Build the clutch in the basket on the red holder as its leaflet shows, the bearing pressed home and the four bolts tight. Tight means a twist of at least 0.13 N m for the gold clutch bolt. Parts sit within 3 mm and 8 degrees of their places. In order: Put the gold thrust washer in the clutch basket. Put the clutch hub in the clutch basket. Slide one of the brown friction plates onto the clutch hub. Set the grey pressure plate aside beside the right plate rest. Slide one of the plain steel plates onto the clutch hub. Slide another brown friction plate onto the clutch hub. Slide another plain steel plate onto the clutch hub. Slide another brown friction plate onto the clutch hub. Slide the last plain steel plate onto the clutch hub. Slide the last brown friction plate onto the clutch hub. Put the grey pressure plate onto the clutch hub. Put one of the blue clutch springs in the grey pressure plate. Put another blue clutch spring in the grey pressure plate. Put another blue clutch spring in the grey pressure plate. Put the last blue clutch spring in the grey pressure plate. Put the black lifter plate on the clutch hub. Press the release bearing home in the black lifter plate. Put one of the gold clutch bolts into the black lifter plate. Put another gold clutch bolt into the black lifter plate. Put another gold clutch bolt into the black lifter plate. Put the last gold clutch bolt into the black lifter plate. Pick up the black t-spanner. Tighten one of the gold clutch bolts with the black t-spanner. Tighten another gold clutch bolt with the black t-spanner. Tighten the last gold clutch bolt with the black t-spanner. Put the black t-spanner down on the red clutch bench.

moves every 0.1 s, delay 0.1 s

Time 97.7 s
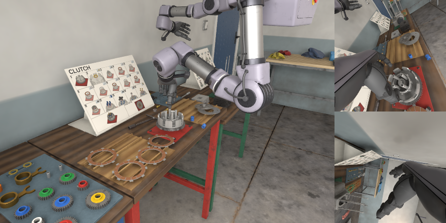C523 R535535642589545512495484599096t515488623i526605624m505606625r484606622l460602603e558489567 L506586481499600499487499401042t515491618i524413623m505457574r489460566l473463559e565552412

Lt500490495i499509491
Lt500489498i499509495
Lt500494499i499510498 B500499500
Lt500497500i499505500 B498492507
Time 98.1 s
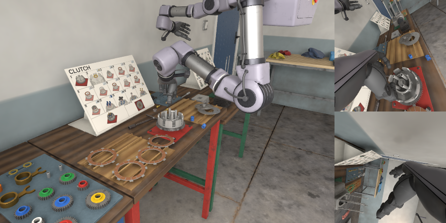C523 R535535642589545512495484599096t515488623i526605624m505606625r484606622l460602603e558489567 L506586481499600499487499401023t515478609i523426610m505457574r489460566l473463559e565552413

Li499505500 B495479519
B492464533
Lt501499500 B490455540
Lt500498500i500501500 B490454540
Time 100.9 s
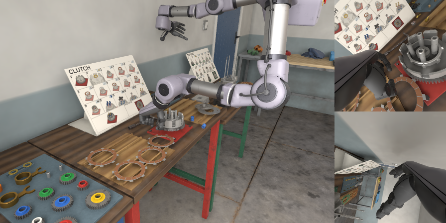C523 R529535646586545525481484597096t515488623i526605624m505606625r484606622l460602603e563489576 L489609461504600495574494433013t516473608i523434609m505456575r489460566l473462560e576550410

hold
hold
hold
L501507499
L501514499500500501500
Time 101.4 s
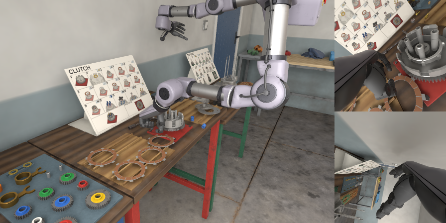C523 R529535646586545525481484597096t515488623i526605624m505606625r484606622l460602603e563489576 L489611461503600495574494433013t516473608i523434609m505457575r489460566l473462560e577550412

L500515499
L500512500
L500508500
L501504500
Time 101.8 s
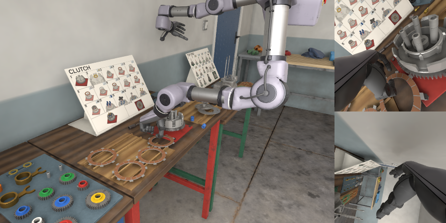C523 R529535646586545525481484597096t515488623i526605624m505606625r484606622l460602603e563489576 L489617461503600495574494433013t516473608i523434609m505457575r489460566l473462560e577551414

L500502499
L500501499
hold
Lt500497500i500501500
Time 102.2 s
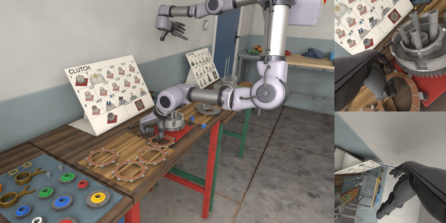C523 R529535646586545525481484597096t515488623i526605624m505606625r484606622l460602603e563489576 L489618461503600495574494433013t516473608i523434609m505457575r489460566l473462560e577551414

Lt500494500i500504500
Li500504500
Li500504500
Li500504500
Lt500499500i500504500
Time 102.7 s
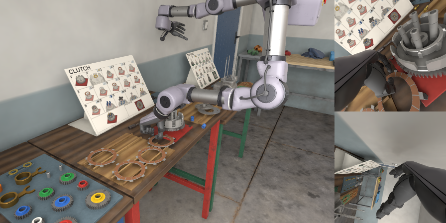C523 R529535646586545525481484597096t515488623i526605624m505606625r484606622l460602603e563489576 L489618461503600495574494433005t516467608i522439609m505457575r489460566l473462560e577551414

Lt500498500i500504500
Lt500497500i500505500
Lt500496500i500505500
Lt500501500i500501500m500500499
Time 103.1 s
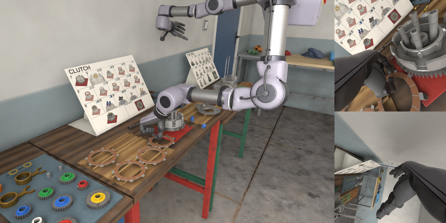C523 R529535646586545525481484597096t515488623i526605624m505606625r484606622l460602603e563489576 L489618461503600495574494433000t516465609i522443609m505457575r489460566l473462560e577551414

Lt501497498i500503498r500500499l500500499
Lt501493496i500506495m500500497r500500497l500500497
Lt501490495i499508495m500500497
Lm500500497r500500497l500500497
